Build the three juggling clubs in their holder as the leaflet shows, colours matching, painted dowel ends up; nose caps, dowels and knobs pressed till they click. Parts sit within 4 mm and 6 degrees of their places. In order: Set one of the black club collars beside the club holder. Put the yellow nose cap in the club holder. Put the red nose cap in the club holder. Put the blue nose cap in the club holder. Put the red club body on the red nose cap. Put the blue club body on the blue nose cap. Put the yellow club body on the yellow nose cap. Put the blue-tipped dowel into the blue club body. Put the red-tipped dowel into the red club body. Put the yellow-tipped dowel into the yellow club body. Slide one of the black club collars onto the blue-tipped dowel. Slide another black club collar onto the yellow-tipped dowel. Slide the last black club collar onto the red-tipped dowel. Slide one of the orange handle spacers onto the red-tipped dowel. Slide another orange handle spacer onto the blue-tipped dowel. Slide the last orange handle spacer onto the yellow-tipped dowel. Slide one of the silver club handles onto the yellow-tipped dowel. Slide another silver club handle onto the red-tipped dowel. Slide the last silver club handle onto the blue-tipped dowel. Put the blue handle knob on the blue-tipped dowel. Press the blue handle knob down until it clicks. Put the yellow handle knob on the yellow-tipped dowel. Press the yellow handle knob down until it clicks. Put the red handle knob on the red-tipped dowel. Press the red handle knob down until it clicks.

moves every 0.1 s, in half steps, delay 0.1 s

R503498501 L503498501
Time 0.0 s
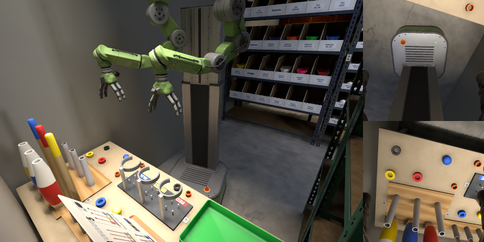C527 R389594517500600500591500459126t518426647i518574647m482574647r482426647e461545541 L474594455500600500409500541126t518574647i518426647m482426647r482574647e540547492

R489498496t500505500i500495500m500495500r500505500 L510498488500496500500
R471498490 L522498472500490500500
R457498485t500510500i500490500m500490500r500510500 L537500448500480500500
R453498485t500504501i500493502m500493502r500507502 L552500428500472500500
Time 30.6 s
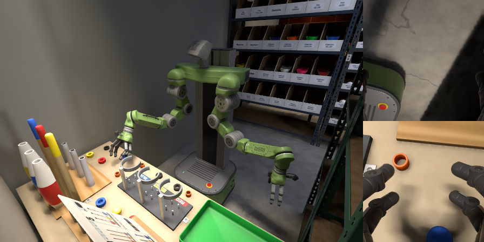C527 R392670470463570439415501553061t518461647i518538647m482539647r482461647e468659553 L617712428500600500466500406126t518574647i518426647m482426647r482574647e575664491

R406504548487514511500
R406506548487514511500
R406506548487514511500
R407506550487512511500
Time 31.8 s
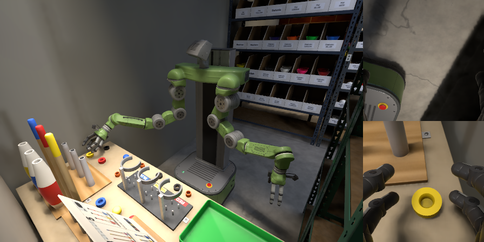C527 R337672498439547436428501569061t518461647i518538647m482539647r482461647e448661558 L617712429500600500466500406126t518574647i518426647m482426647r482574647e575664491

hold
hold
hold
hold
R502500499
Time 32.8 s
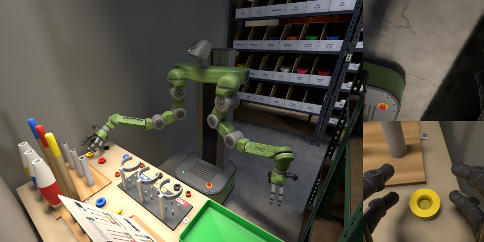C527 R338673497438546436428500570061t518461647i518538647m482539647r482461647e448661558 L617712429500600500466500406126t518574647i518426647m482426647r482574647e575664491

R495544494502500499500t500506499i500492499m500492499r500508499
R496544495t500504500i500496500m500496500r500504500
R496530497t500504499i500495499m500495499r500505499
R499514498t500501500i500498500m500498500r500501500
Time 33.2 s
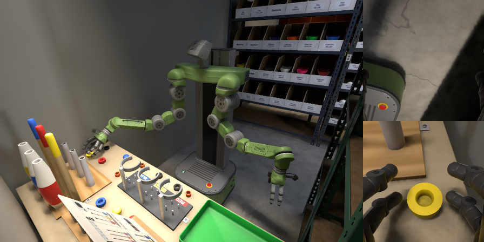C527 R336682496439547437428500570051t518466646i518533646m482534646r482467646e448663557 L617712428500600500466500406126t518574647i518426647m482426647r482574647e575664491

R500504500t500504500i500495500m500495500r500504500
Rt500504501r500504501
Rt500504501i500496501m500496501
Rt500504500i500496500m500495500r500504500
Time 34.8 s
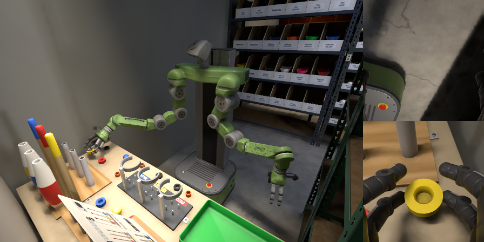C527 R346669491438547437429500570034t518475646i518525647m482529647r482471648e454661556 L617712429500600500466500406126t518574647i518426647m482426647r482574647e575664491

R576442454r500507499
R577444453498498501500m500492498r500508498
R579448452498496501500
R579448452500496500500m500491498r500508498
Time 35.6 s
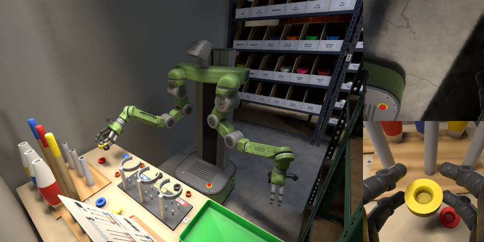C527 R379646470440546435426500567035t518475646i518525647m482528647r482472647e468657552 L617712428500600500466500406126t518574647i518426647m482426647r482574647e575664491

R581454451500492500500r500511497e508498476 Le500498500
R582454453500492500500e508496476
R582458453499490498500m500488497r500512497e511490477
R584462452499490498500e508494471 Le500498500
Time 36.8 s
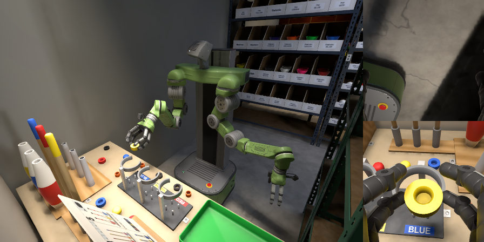C527 R437636441451547426417500556035t518475646i518525647m482528647r482472647e482658544 L617712428500600500466500406126t518574647i518426647m482426647r482574647e575663491

R571572485m500484496
R564580484500496500500r500517496
R549582474m500483496
R538582459500496500500
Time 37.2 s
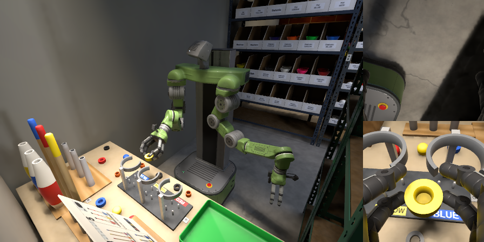C527 R452652437452547426416499554035t518475646i518525647m482528647r482472647e486665548 L617712428500600500466500406126t518574647i518426647m482426647r482574647e575663491

R522570440m500482495r500517495
R507558423r500518495
R494544416499502498500
R487532419499504498500m500481494
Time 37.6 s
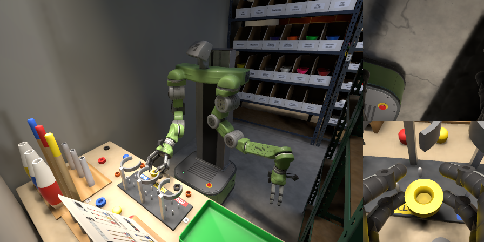C527 R456667422452547426416499554035t518475646i518525647m482528647r482473647e487666539 L617712428500600500466500406126t518574647i518426647m482426647r482574647e575663491

R485520434500504500500r500519495
R487512451498504501500m500480494
R491502473
Rm500480494r500520494
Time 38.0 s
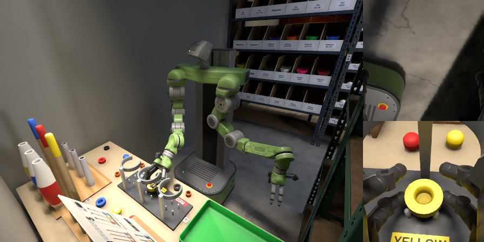C527 R454672409450547427418499557035t518475646i518525647m482528647r482472647e486663529 L617712428500600500466500406126t518574647i518426647m482426647r482574647e575663491

R499496503499500498500m500479494
R499498503
Rr500521494
Rm500478493
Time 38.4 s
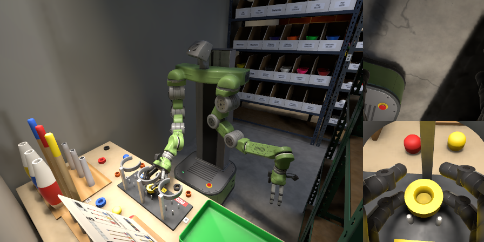C527 R453672409450547427418500557035t518475646i518525647m482528647r482472647e486663528 L617712428500600500466500406126t518574647i518426647m482426647r482574647e575663491

R499498503
R497500504r500522493
R499504503m500477493
R499508503
R501514502r500523493
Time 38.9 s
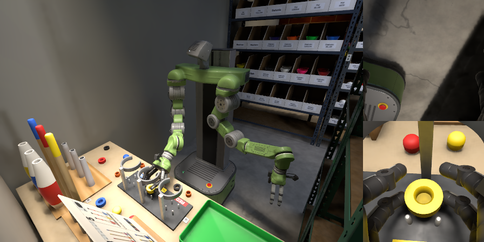C527 R453672409450547427418500557035t518475646i518525647m482528647r482473647e486664529 L617712428500600500466500406126t518574647i518426647m482426647r482574647e575663491

R499520503m500476492
R499522503
R499520503r500524493
R501512502m500475492r500524492
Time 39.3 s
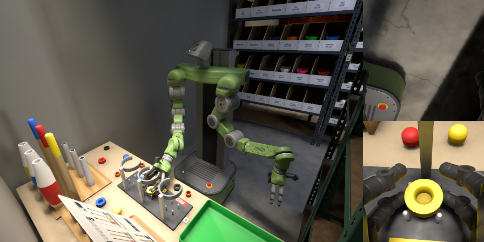C527 R453678409450547427418500557035t518475646i518525647m482527647r482473647e486665530 L617712428500600500466500406126t518574647i518426647m482426647r482574647e575663491

hold
Rr500525492
Rm500474491
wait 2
R499498503r500526492
R497496504m500473491r500526491
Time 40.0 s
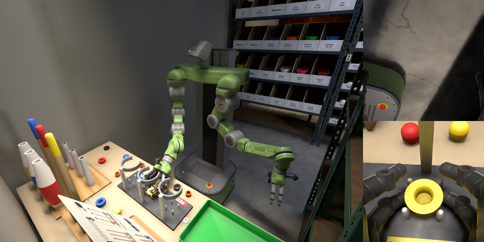C527 R453678409450547427418500557035t518475646i518525647m482527647r482473647e486665530 L617712428500600500466500406126t518574647i518426647m482426647r482574647e575663491

hold
Rm500473490
Rm500472490r500527491
hold
R501502502
R501508502
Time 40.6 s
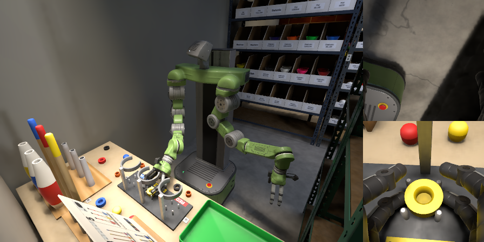C527 R453678409450547427418500557035t518475646i518525647m482527647r482473647e486666530 L617712428500600500466500406126t518574647i518426647m482426647r482574647e575663491

R501512502m500471489r500528490
R499512503
R499516503m500471489
R499522503
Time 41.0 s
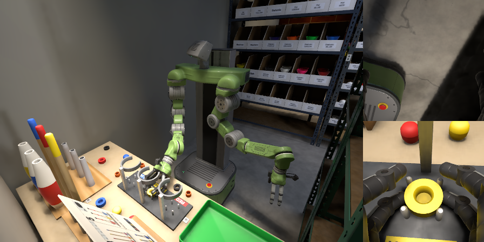C527 R453679409450546427418500557035t518475646i518525647m482527647r482473647e486666530 L617712429500600500466500406126t518574647i518426647m482426647r482574647e575663491

R499526503r500529490
R499530503m500470489
R499534503r500529489
R499534503
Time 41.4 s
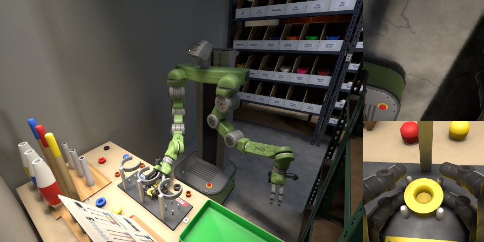C527 R453680409450545426418501557035t518475646i518525647m482527647r482473647e486666530 L617712429499600500466500406126t518574647i518426647m482426647r482574647e575663491

R497534504r500530489
hold
Rm500469488
hold
Rr500530489
R497502499500500500500m500468488
Rr500531489
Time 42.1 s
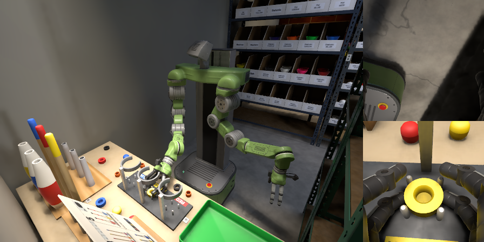C527 R453679409450545426418501557035t518475646i518525647m482527646r482473646e486666530 L617712429499600500466500406126t518574647i518426647m482426647r482574647e575663491

hold
hold
R499498503
Rm500467488r500532488
R500500500
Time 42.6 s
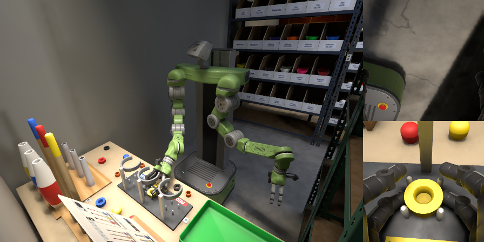C527 R453679409450545426418501557035t518475646i518525647m482527647r482473647e486666531 L617712428500600500466500406126t518574647i518426647m482426647r482574647e575663491

hold
Rm500467487
R499498503
Rm500466487r500533487
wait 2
Rt500495500i500505500m500470488r500529489
Rt500491500i500509500m500475490r500525490
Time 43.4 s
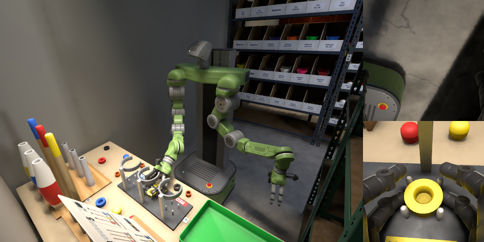C527 R453679409450545426418501557036t518474646i518526647m482527647r482473647e486667531 L617712428500600500466500406126t518574647i518426647m482426647r482574647e575663491

Rm500476490r500524490
Rt500496500m500477491r500522491
Rm500479491r500521491
R501498502m500480492r500520492
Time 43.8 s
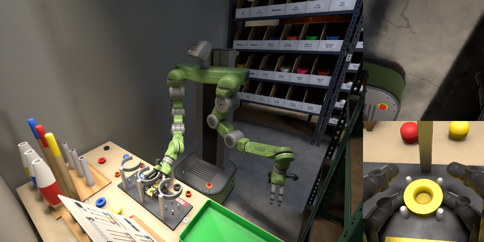C527 R453679409450545426418501557053t518465646i518535647m482528645r482472645e486667531 L617712428500600500466500406126t518574647i518426647m482426647r482574647e575663491

Rm500482493r500520493
Rm500483494r500518494
Rt500498500i500502500m500486495r500515495
Rm500487496r500514496
Rm500489496r500512496
Rm500490497r500511497
Rm500491497r500509497
Rm500493498r500508498
Rm500494498r500506498
Rm500495499r500505499
R506496513502500499500m500497499r500504499
R519494533504500500500m500498500r500502500
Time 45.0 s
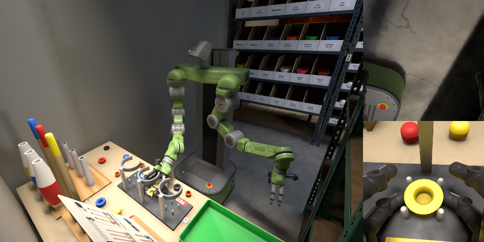C527 R454679409450545426418501557055t518464646i518536647m482528645r482471645e486667531 L617712428500600500466500406126t518574647i518426647m482426647r482574647e575663491

R529486555504500500500m500500501r500501500
R533466571505498497500m500504501r500501500
R523448578506496495500t500497500i500503500m500509501r500497500
R497440580512496492500m500510501r500491501
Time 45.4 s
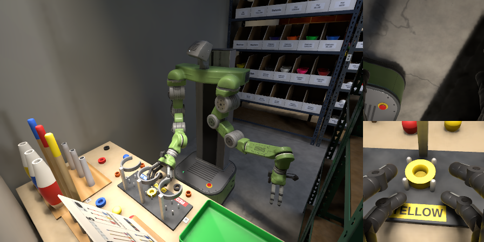C527 R460673423452549427417500555056t518464646i518536647m482531646r482470646e488668542 L617712429500600500466500406126t518574647i518426647m482426647r482574647e575663491

R473438576515494490500t500497500i500503500r500491501
R453434568515494490500
R439432557514496493500m500502500r500497500
R428432544513496494500
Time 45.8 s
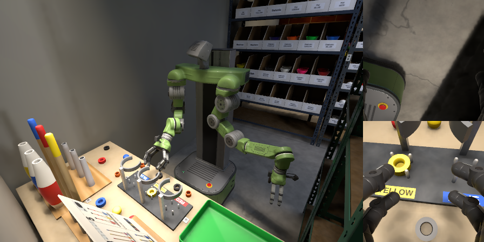C527 R451659438458559431414500552062t518461646i518539647m482538647r482462647e485662547 L617712428500600500466500406126t518574647i518426647m482426647r482574647e575663491

R421436534
R413442527504498498500
R409452527500498500500e463486478 Le500498500
R405464529e463496487
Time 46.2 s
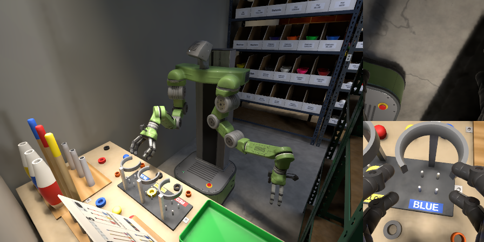C527 R433647444461562432413500549062t518461646i518539647m482539647r482461647e477657543 L617712428500600500466500406126t518574647i518426647m482426647r482574647e575663491

R403480534497500504500e464498500
R407496541495500504500e469506513 Le500498500
R407512548
R410524548498498501500
